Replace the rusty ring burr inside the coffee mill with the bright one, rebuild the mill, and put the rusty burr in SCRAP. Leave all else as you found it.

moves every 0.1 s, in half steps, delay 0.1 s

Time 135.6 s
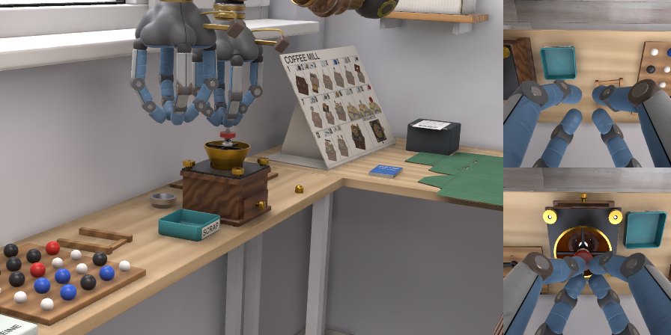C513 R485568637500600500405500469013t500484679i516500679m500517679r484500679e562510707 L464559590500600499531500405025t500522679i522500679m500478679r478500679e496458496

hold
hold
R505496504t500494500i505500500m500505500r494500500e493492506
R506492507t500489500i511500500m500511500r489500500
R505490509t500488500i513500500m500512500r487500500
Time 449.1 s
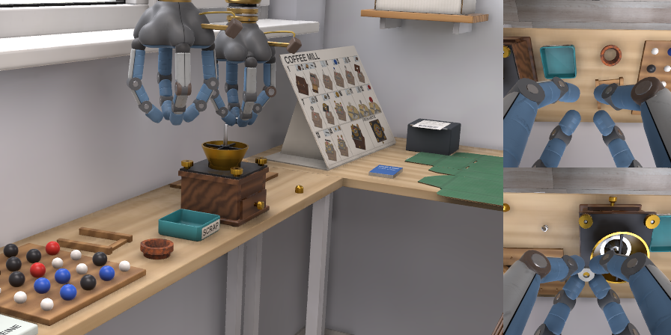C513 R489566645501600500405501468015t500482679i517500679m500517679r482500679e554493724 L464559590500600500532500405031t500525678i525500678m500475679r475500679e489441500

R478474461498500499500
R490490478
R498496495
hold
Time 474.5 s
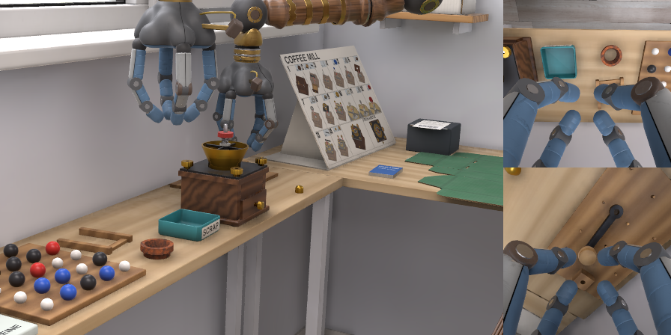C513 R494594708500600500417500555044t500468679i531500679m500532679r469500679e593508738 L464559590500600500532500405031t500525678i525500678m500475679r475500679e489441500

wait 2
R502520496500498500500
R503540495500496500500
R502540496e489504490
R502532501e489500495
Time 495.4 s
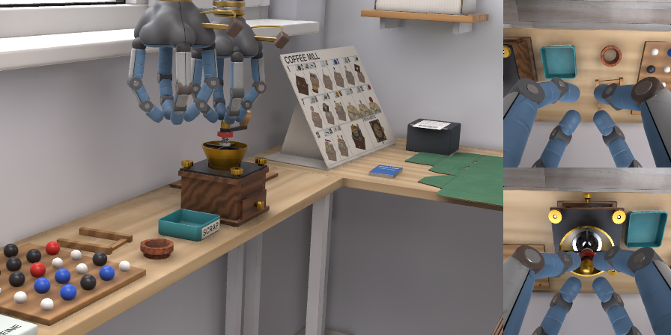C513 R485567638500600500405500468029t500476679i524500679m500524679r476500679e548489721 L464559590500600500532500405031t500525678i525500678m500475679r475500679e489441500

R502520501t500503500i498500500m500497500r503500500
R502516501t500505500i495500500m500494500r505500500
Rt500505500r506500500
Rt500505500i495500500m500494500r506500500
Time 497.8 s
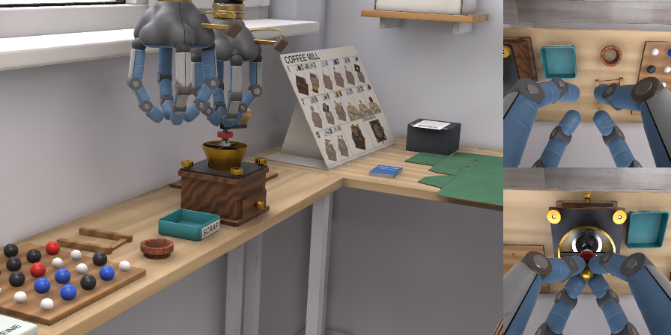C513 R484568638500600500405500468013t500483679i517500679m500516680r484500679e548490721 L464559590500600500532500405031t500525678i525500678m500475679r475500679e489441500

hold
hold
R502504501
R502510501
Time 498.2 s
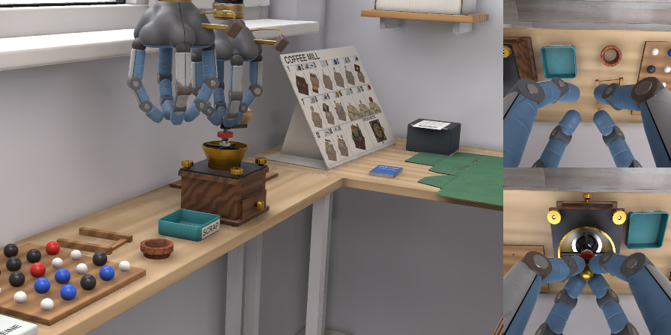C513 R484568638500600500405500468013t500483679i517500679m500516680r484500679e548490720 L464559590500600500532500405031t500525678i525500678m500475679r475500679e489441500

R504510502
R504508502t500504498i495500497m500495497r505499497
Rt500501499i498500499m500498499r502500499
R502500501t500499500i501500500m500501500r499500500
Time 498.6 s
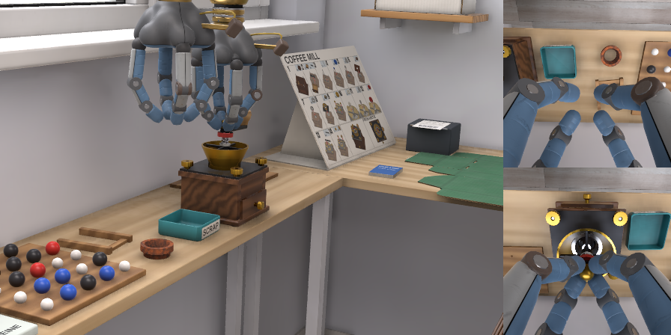C513 R485570638500600500405500468013t500483679i517500679m500516679r484500679e549491720 L464559590500600500532500405031t500525678i525500678m500475679r475500679e489441500

R502498501t500498500i502500500m500501500r499500500
Rt500498500i502500500m500502500r498500500
Rt500497500i503500500m500503500r497500500
Rt500495500i506500500m500507500r493500500
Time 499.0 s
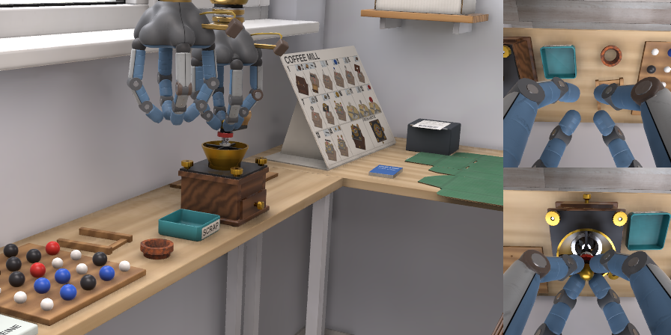C513 R485570638500600500405500468017t500480679i519500679m500517679r482500679e549491720 L464559590500600500532500405031t500525678i525500678m500475679r475500679e489441500

Rt500495500m500507500
Rt500497500
R501494503m500503500r498500500 L503502499t500504500i503500500m500496500r497500500
R501480503 L500526491t500509500i509500500m500491500r491500500
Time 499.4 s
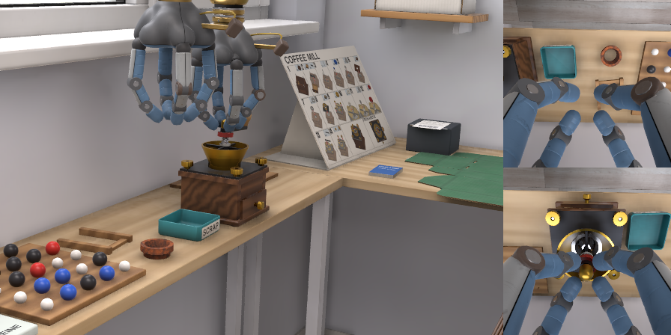C513 R485570638500600500405500468029t500476679i524500679m500524679r476500679e549491720 L464559590500600500532500405031t500525678i525500678m500475679r475500679e489441500

R504464502e490484507 L497550483t500514500i514500500m500485500r486500500e503528503
R504458500e488480508 L496568476t500513500i514500500m500486500r486500500e505536504
R507458503t500498500i502500500m500502500r498500500 L493576472e509544504
R525462523t500492500i508500500m500508500r492500500 L494578471e512548503
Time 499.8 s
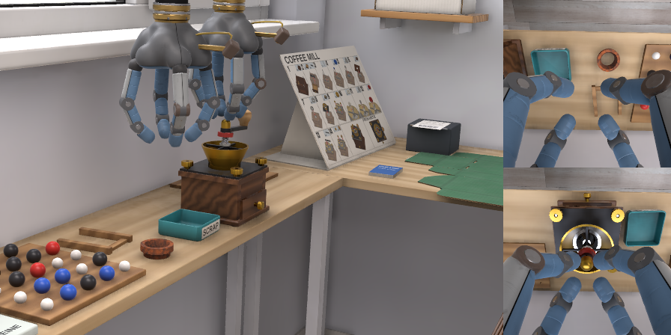C513 R485561638500600500405500468030t500475679i525500679m500525679r475500679e547487722 L462574585500600500532500405061t500541678i540500678m500460679r460500678e491449500

R547466542t500487500i513500500m500513500r487500500 L494578471e511548505
R564474556t500483500i517500500m500517500r483500500 L495576473e512550508
R572484564t500487500i515500500m500514500r485500500 L495572473e511546510
R574490565 L495560478
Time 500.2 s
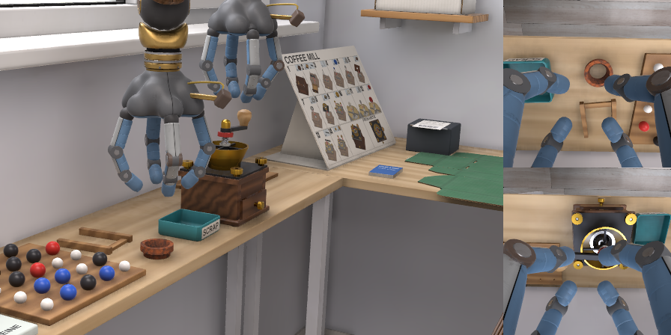C513 R495556648499600500405499468058t500460679i538500679m500538679r462500679e558488735 L460590579501600500532500405064t500542678i542500678m500458679r459500678e494459501

R572494564 L497548483
R572494564e569498556 L498524490
R574496565e571492557
R574498565e574492554
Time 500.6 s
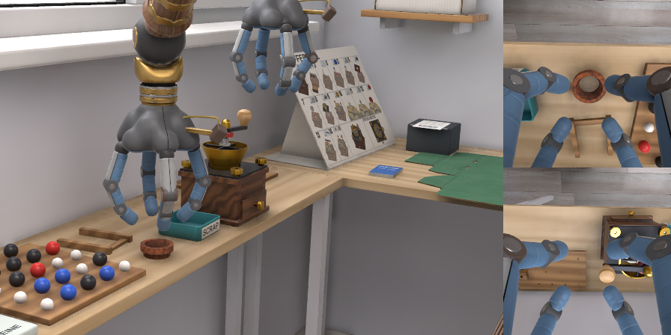C513 R512554664499600500405499468069t500456679i545500679m500544679r455500679e575488749 L459598576500600500532500405064t500542678i542500678m500458679r458500678e495463502

R574498565e578490551 L504498502
R574498565e578484550
R570500563e578482545
R559500554e569482536
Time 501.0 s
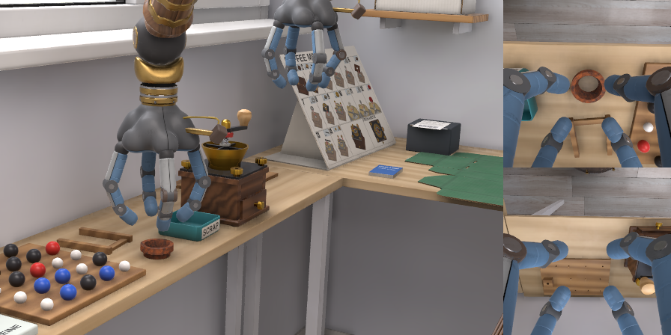C513 R528554678499600500405499468069t500456679i545500679m500544679r455500679e593485760 L459598576500600500532500405064t500542678i542500678m500458679r458500678e495463502

R545500541e552484526
R526500521e525490514
hold
hold
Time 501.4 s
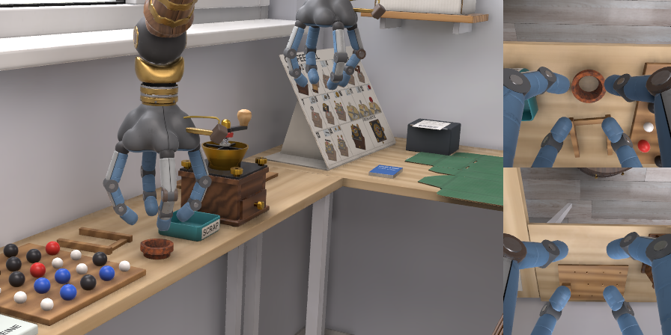C513 R534554684500600500405500468069t500456679i545500679m500544679r455500679e601483764 L459598576500600500532500405064t500542678i542500678m500458679r458500678e495463502

hold
L503518497
L504538495
L503540497
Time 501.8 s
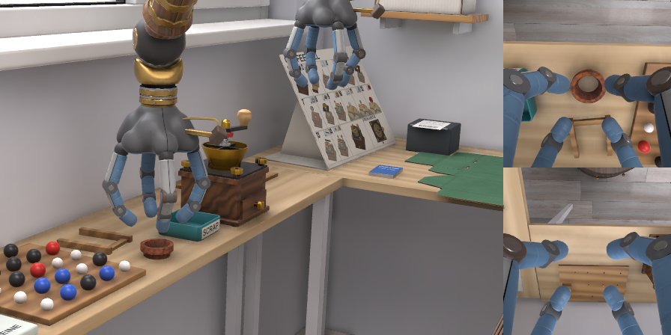C513 R534554684500600500405500468069t500456679i545500679m500544679r455500679e601483764 L459601575500600500532500405064t500542678i542500678m500458679r458500678e496466503

L501530498
L503528499e511532510
L501524498e521542503
L503514499e517530501
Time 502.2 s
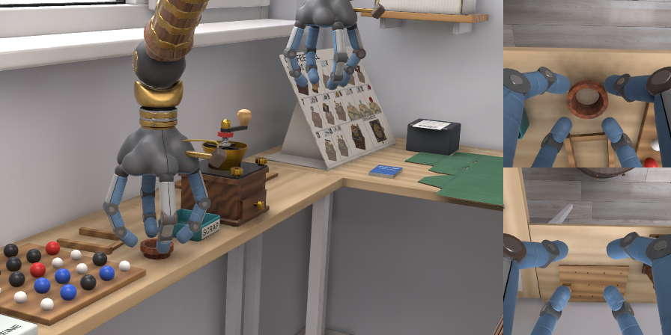C513 R534554684500600500405500468069t500456679i545500679m500544679r455500679e600483764 L459610575500600500532500405064t500542678i542500678m500458679r458500678e499473504

hold
hold
R504500502
Lt500498500i499500500m500502500r502500500
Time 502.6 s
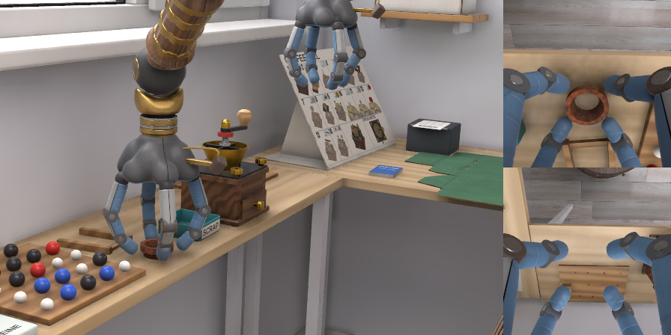C513 R534554684500600500405500468069t500456679i545500679m500544679r455500679e601483764 L460610575500600500532500405064t500542678i542500678m500458679r458500678e500474504

Lt500496500i496500500m500505500r504500500
hold
Lt500496500m500505500r504500500
Lt500496500i496500500m500505500r504500500
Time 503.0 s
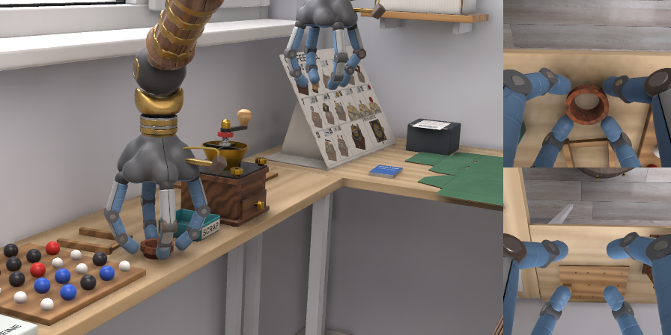C513 R534554684500600500405500468069t500456679i545500679m500544679r455500679e601483764 L460610575500600500532500405056t500538678i539500678m500462679r462500678e500474504

Lm500505500r504500500
Lt500496500i496500500m500505500r504500500
Lt500501501i496500501m500499500r504500501
Lt500501500i496500500r499500500
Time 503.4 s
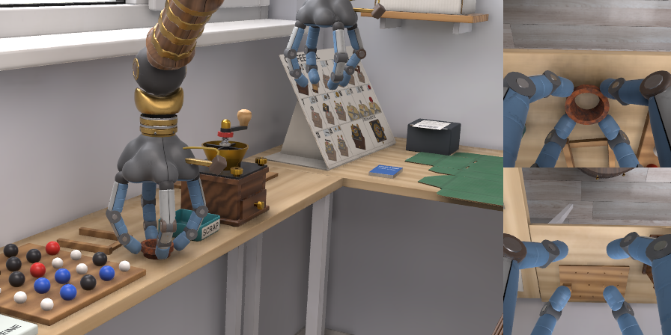C513 R534554684500600500405500468069t500456679i545500679m500544679r455500679e601483764 L460610575500600500532500405050t500535679i534500679m500466679r465500679e500474504

Lt500498499i498500499m500505498r503500499
Lt500493497i493500496m500512496r509500496
Lt500490496i487500494m500517494r515500494
Lt500490496i486500494m500516494r515500494
Lt500490496r514500494
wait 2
L502484501
L502470501
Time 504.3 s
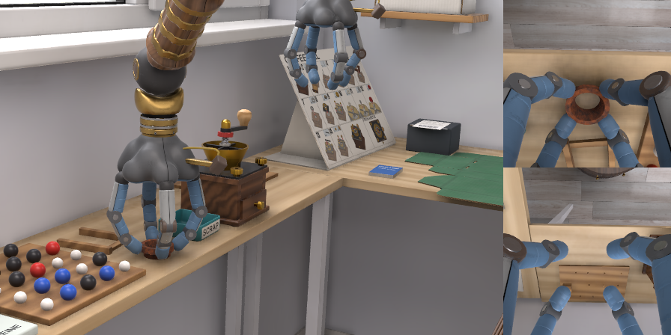C513 R534554684500600500405500468069t500456679i545500679m500544679r455500679e601483764 L460609575500600500532500405047t500534678i533500678m501467679r466500679e500474503

L500464500
L505462504
L512458526
L521456549500498500500
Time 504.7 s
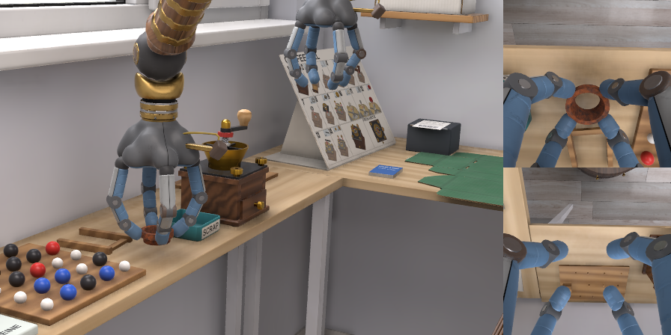C513 R534554684500600500405500468069t500456679i545500679m500544679r455500679e601483764 L460601577500600500532500405047t500534678i533500678m500467679r466500679e499470501

L529464571e477500536
L532476583500498500500e473506549
L535484587500498500500e477514555
L532486583500498500500e481518555
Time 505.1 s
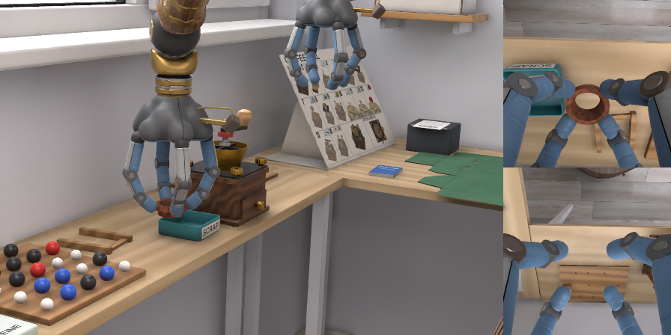C513 R534554684500600500405500468069t500456679i545500679m500544679r455500679e601483764 L466596592500600500534500406047t500534678i533500678m500467679r466500679e494470510

L529490571500498500500e485518551
L524494553500498500500e488514541
L513496528
hold
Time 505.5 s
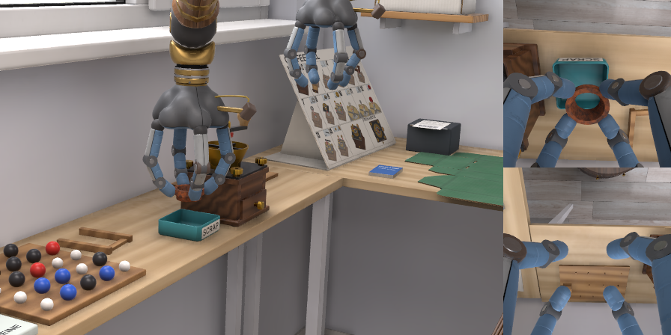C513 R534554684500600500405500468069t500456679i545500679m500544679r455500679e601483764 L471594607500600500535500406047t500534678i533500678m501467679r466500679e491473518

hold
hold
Li488500495m500515493
hold
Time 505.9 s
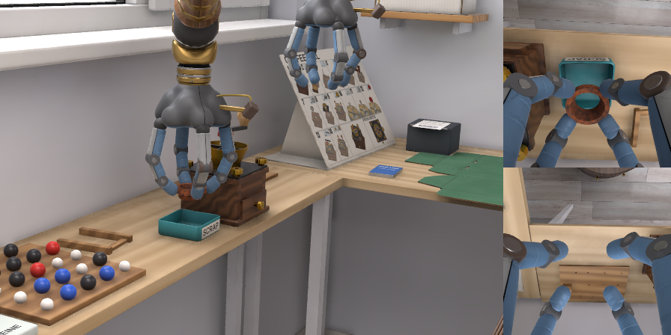C513 R534554684500600500405500468069t500456679i545500679m500544679r455500679e601483764 L471594607500600500535500406047t500534678i533500678m501467679r466500679e491473517

L503510499
L503530499500498500500
L502538501
L500532500
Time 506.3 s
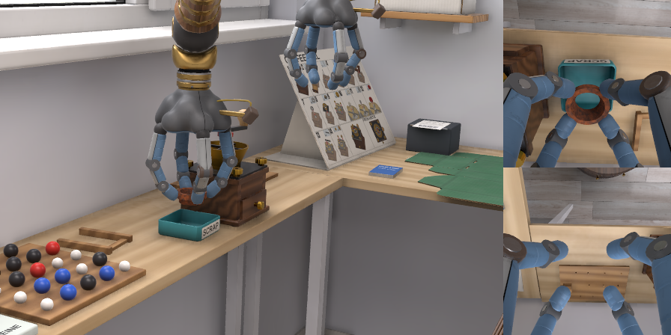C513 R534554684500600500405500468069t500456679i545500679m500544679r455500679e601483764 L471600607500600500536500407047t500534678i533500678m501468679r466500679e493477519

L503526499
L503524499
L503524499
L502524501e502512514
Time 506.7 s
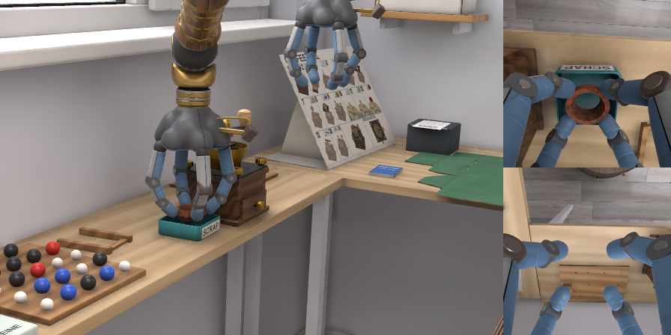C513 R534554684500600500405500468069t500456679i545500679m500544679r455500679e601483764 L471606607500600500536500407047t500534678i533500678m501468679r466500679e494480521

L502518501e500508513
L501508498e501504507
Le500500504
hold
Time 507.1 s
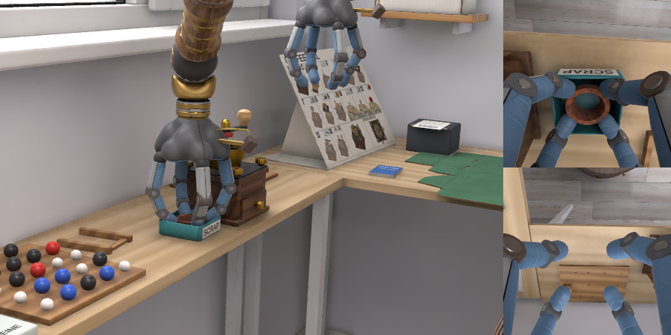C513 R534554684500600500405500468069t500456679i545500679m500544679r455500679e601483764 L471609607500600500536500407047t500534678i533500678m501468679r467500679e494481522

hold
L503498499t500495498i494500498m500508497r507500497
Lt500501500i499500500m500501500r501500500
L500496500i501500500m500499500r499500500
L500494500t500502500i502500500m500498500r498500500
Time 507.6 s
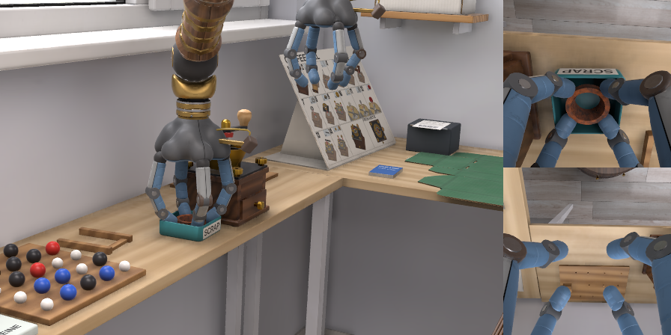C513 R534554684500600500405500468069t500456679i545500679m500544679r455500679e601483764 L471608607500600500536500407050t500536679i535501679m501466679r465500679e494481522

L503494499t500502500i502500500m500498500r498500500
L503494499t500502500i502500500m500498500r498500500
Lt500501500m500497500r497500500
Lt500501500i502500500m500497500
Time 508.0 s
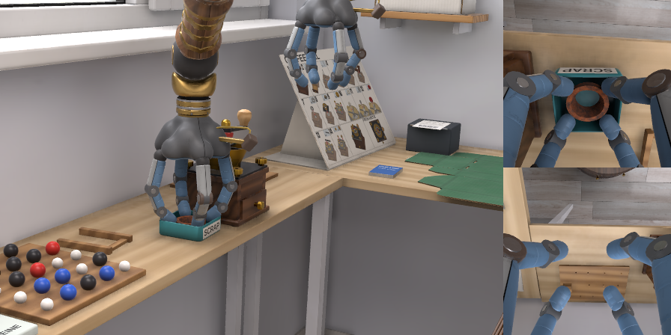C513 R534554684500600500405500468069t500456679i545500679m500544679r455500679e601483764 L471608607500600500536500407055t500538679i537501679m501464679r463500679e494481522

hold
hold
L503478499
L503460499m499498500
L501454498
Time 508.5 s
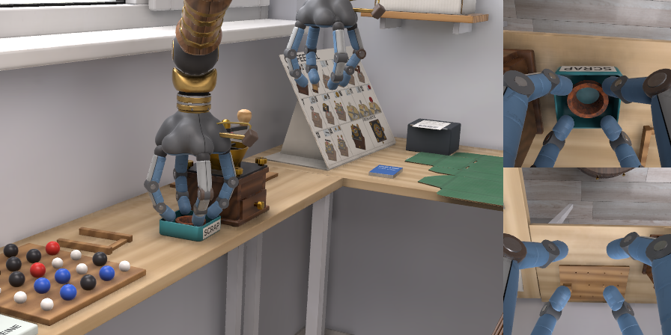C513 R534554684500600500405500468069t500456679i545500679m500544679r455500679e601483764 L471602607500600500536500407057t500538679i538501679m500462679r461500679e493479520

L503452497t500503500i503499500m500497500r497500500
L503442484t500506500i507499500m500494500r494500500e489464475
L505434469t500506500e492454461
L509428456501502498500e499452449
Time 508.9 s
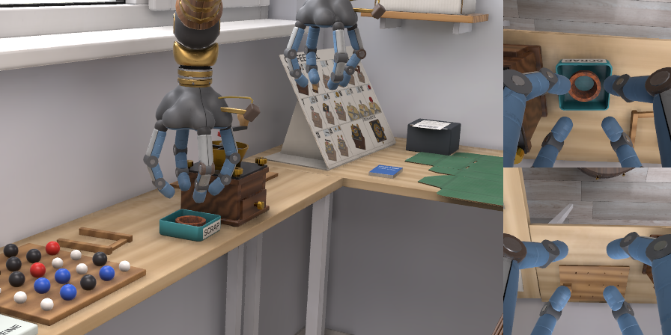C513 R534554684500600500405500468069t500456679i545500679m500544679r455500679e601483764 L472589602500600500536500407068t500544679i544500679m500456679r457500679e492471513

L511426448i502500500e505448441
L512428441500502500500
L513430440
L513432440499502497500
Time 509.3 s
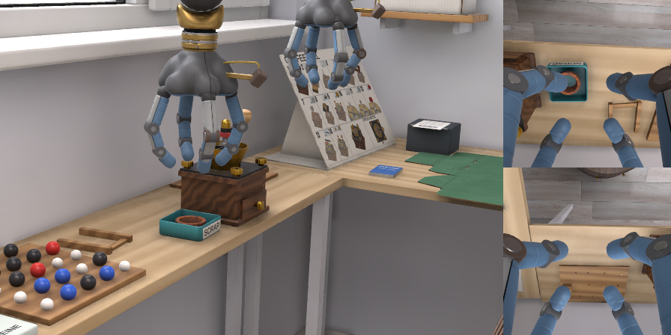C513 R534554684500600500405500468069t500456679i545500679m500544679r455500679e601483764 L474573589499600500534501406070t500545679i545500679m500455679r456500679e495459499

L513432440
L513432440498502499500e521440446
L513436440500502500500e524440449
L512446450
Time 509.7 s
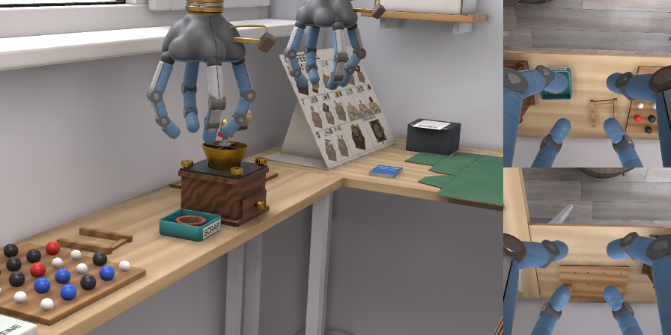C513 R534554684500600500405500468069t500456679i545500679m500544679r455500679e601483764 L477558576499600501533501406070t500545679i545500679m500455679r456500679e501446485

L509458462
L505478480498502499500
L503494495
hold
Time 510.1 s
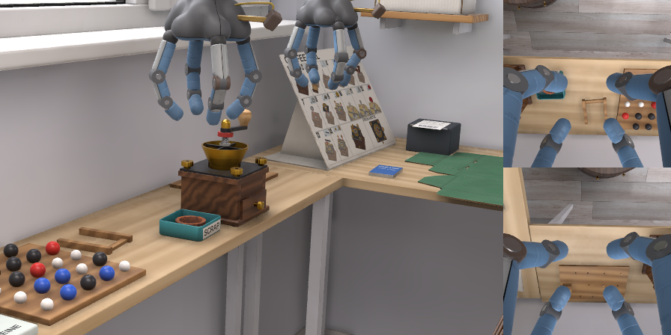C513 R534554684500600500405500468069t500456679i545500679m500544679r455500679e601483764 L478554572500600500532500405070t500545679i545500679m500455679r456500679e504441481

hold
hold
hold
hold
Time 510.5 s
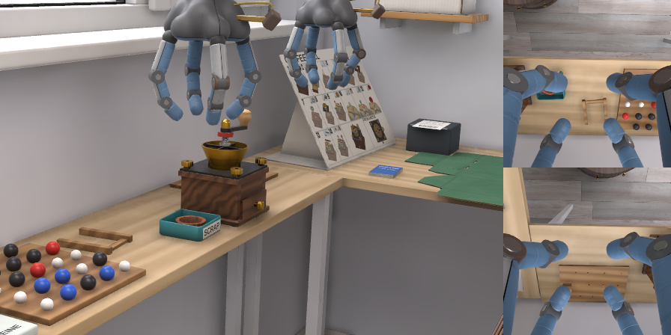C513 R534554684500600500405500468069t500456679i545500679m500544679r455500679e601483764 L478554572500600500532500405070t500545679i545500679m500455679r456500679e504441481

hold
hold
hold
hold
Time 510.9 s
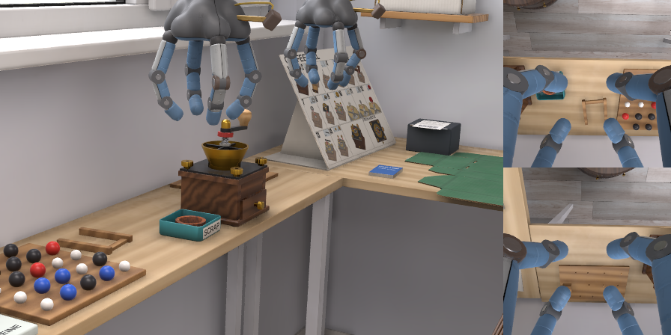C513 R534554684500600500405500468069t500456679i545500679m500544679r455500679e601483764 L478554572500600500532500405070t500545679i545500679m500455679r456500679e504441481

hold
hold
hold
hold
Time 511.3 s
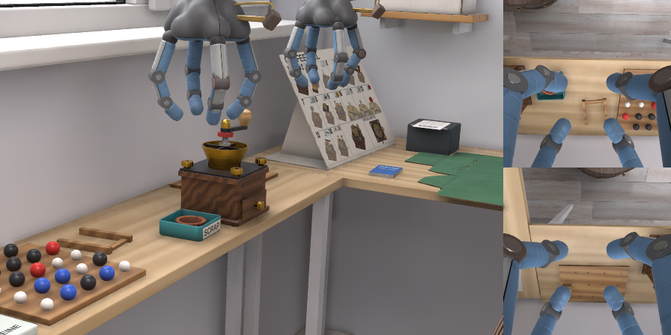C513 R534554684500600500405500468069t500456679i545500679m500544679r455500679e601483764 L478554572500600500532500405070t500545679i545500679m500455679r456500679e504441481

done
